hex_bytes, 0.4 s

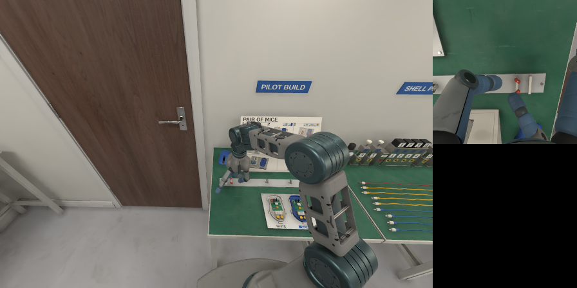R 100 630 499, 3 100 2, -66 1 75, 19, tips 0 -19 157, 124 0 138, 0 19 158, -124 0 138. Base. Camera 707, 0 64 76, 100 0 0

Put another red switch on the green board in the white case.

85E9138B77F27ED6D7E0F800800800800800800800800800800800800800800800
